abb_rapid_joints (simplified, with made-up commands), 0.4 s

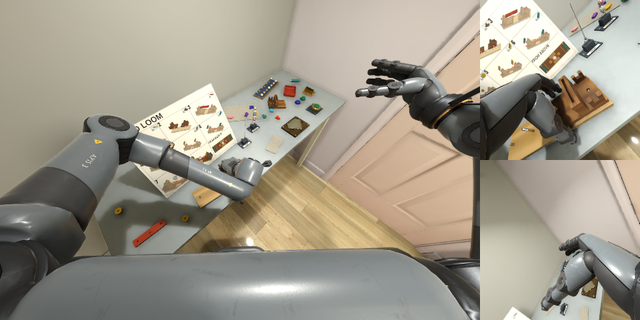R joints -19 44 40 128 -101 46 -117, 483 -320 437, 61 75 -24, 78 -62 6, 96, tips 17 -13 122, 29 106 123, 6 107 125, -18 107 121. L joints 71 29 -106 110 39 -93 145, 454 13 30, -1 2 -100, -82 -57 -1, 88, tips 17 5 123, 28 -100 125, 6 -100 125, -17 -96 121. Torso joints 727. Base. Camera 121 -2 649, 55 -1 -83, -2 -100 0
T_ROB_R: MoveAbsJ [-18.7,44.0,40.2,128.2,-100.8,46.0,-117.0], v10, fine, tool0;
T_ROB_R: g_MoveTo 96.0;
T_ROB_R: Set_thumb [16.8,-12.7,121.9];
T_ROB_R: Set_index [29.1,106.0,123.5];
T_ROB_R: Set_middle [5.6,107.0,124.6];
T_ROB_R: Set_ring [-18.0,106.8,121.1];
T_ROB_L: MoveAbsJ [71.4,29.1,-106.4,110.5,38.7,-92.6,145.1], v10, fine, tool0;
T_ROB_L: g_MoveTo 88.2;
T_ROB_L: Set_thumb [16.8,4.9,123.3];
T_ROB_L: Set_index [28.4,-99.8,124.9];
T_ROB_L: Set_middle [5.6,-99.8,124.7];
T_ROB_L: Set_ring [-17.0,-96.5,121.4];
Set_torso [727.2];
Set_base [0.0,0.0,0.0];

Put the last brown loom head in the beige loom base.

T_ROB_L: MoveAbsJ [74.6,32.3,-105.3,115.9,38.1,-96.0,142.7], v100, fine, tool0;
T_ROB_L: g_MoveTo 84.4;
T_ROB_L: Set_thumb [16.5,4.1,123.1];
T_ROB_L: Set_index [28.5,-96.4,124.7];
T_ROB_L: Set_middle [5.6,-97.4,124.8];
T_ROB_L: Set_ring [-17.0,-96.9,121.3];
